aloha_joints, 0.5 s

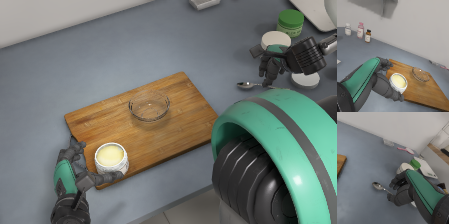R joints 88 46 -111 123 24 -81 125, 467 -127 805, 17 12 -98, 87 -48 9, 18, tips 15 30 124, 21 63 125, 4 63 125, -12 64 122, -28 66 109. L joints -21 10 40 119 85 -57 2, 391 349 848, 42 -75 -50, -90 -43 -12, 90, tips 15 6 125, 21 -99 125, 4 -100 125, -12 -100 122, -28 -101 104. Torso joints 233. Camera -143 425 1570, 61 -27 -75, -45 -89 -3
[-0.374, 0.178, 0.695, 2.072, 1.486, -0.996, 0.027, 0.94, 0.015, 0.006, 0.125, 0.021, -0.099, 0.125, 0.004, -0.100, 0.125, -0.012, -0.100, 0.122, -0.028, -0.101, 0.104, 1.534, 0.809, -1.938, 2.150, 0.424, -1.421, 2.180, 0.19, 0.015, 0.030, 0.124, 0.021, 0.063, 0.125, 0.004, 0.063, 0.125, -0.012, 0.064, 0.122, -0.028, 0.066, 0.109, 0.233]

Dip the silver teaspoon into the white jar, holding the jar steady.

[-0.412, 0.239, 0.536, 2.031, 1.492, -0.800, -0.004, 0.90, 0.015, 0.004, 0.124, 0.021, -0.098, 0.125, 0.004, -0.098, 0.125, -0.012, -0.099, 0.122, -0.028, -0.099, 0.106, 1.498, 0.778, -1.955, 2.106, 0.388, -1.409, 2.211, 0.18, 0.015, 0.030, 0.125, 0.021, 0.063, 0.125, 0.004, 0.063, 0.125, -0.012, 0.064, 0.122, -0.028, 0.066, 0.109, 0.233]
